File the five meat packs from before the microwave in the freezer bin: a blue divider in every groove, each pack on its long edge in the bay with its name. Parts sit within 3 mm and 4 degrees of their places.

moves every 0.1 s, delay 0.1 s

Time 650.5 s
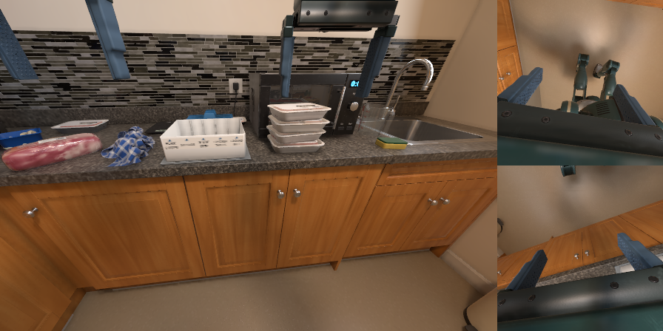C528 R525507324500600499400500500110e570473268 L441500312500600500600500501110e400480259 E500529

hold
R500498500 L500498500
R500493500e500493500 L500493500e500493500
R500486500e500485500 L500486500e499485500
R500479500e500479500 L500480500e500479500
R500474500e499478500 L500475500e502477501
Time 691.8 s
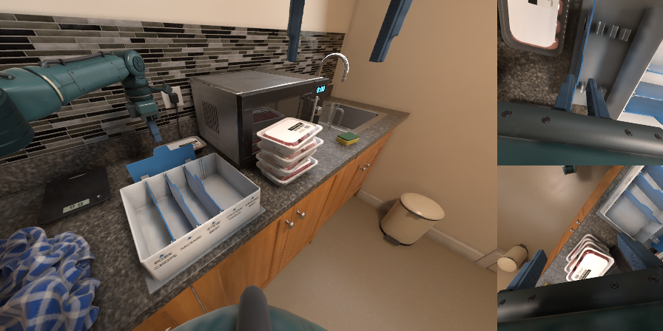C536 R527505324500600499400500501110e571471268 L417565378500600500564500423021e406518304 E501537

L500500500
hold
hold
L500504500500500501500
L500509500
L500515500
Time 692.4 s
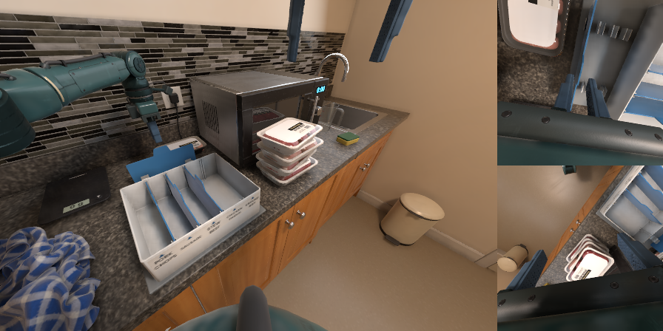C536 R527505324500600499400500502110e571471268 L417566378499600500564500423021e406519304 E501537

L500520500499499500500
L500524500e498507501
L500523500500500500500
L500517500
L500511500
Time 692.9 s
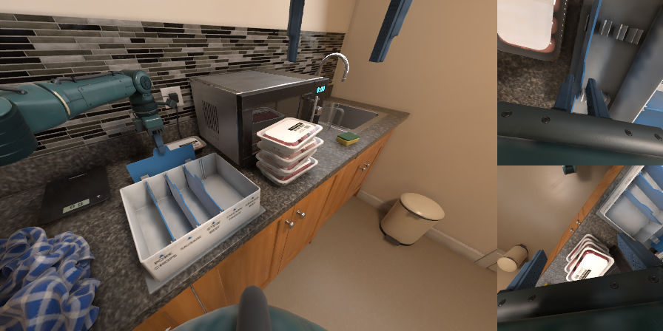C536 R527505324500600499400500501110e571471268 L417577378499600499564500423021e404522304 E501537

L500505500
hold
L500500500
L500500500500500500479
hold
hold
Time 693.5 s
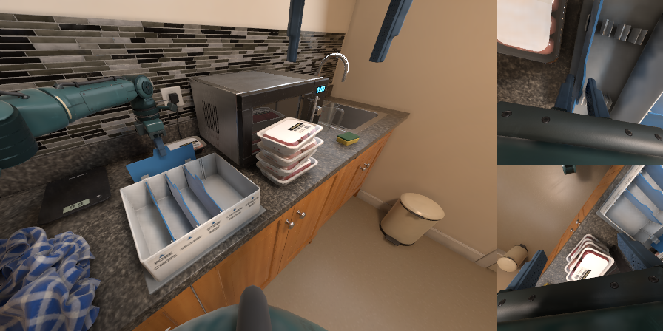C536 R527505324500600499400500501110e571471268 L417578378499600499564500423011e404523304 E501537

hold
hold
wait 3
L500495500
L500489500
L501478499
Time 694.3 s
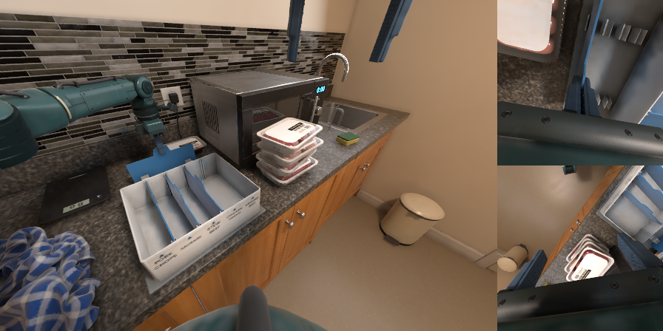C536 R527505324500600499400500501110e571471268 L417578378499600499564500423003e404523304 E501537

L502470497
L506462493
L510459488e500478492
L514456482500501500500e497475489
L518457478500503500500e496476488
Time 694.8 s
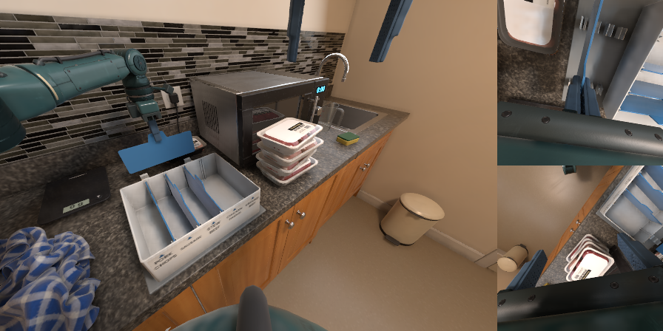C536 R527505324500600499400500502110e571471268 L420559375499600500564500423003e404513301 E501537

L521464478500507500500e497480489
L523473480500512500500
L525484483499518500500
L527491485500523500500
L528497486500527500500
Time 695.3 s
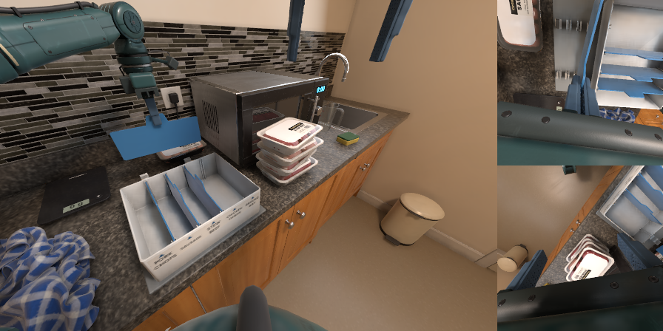C536 R527504324500600499400500502110e571471268 L432545365499600500547500412003e404506297 E501537

L528498486500528500500
L529499486500527500500e504496500
L528499486500527500500e505496500
L528499486500527499500e505498502
L528500486500527499500e506499503
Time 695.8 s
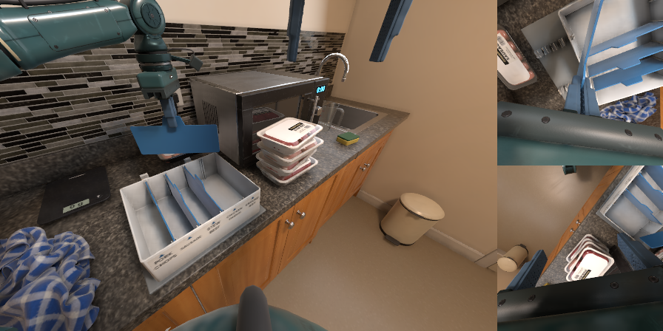C536 R527504324500600499400500502110e570471268 L447544358499600500498500400003e405504297 E501537

L529501486500527500500
L528502486500527500500
L528503486500527500500
L528503487500527500500
L527502487500526500500e511498504
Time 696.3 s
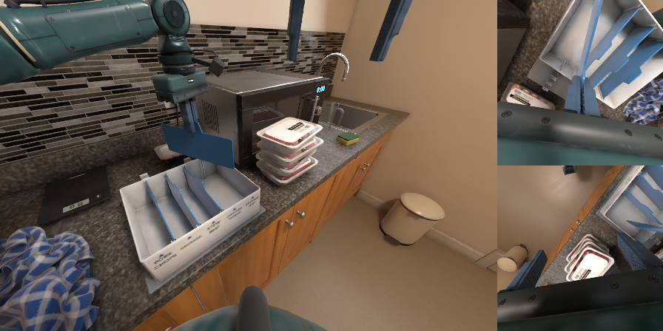C536 R527504324500600499400500502110e570471268 L462545350500600500450500413003e410505300 E501537

L525502488501524500500
L519501491501518500500
L512501494500512500500
L505501497
L502501499500502499500
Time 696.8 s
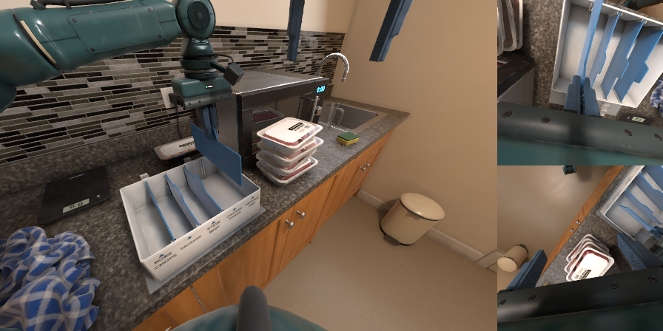C536 R527504324500600499400500501110e570471268 L472545346499600501424500435003e413505301 E501537

hold
L500499500500500500500
hold
L500500500
L499502501499500499500
